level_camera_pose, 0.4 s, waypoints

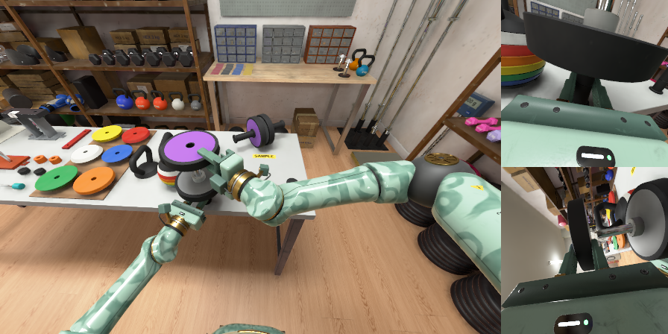R -119 301 337, -75 0 66, 0 100 0, 26. L -164 494 372, 39 -1 92, 92 1 -39, 29. Base. Head 4 45. Camera 546, 0 71 71, 100 0 0
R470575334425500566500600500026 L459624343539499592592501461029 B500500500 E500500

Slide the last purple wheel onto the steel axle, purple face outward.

R470583334425499566499600501000 L459624343540500592592501460001
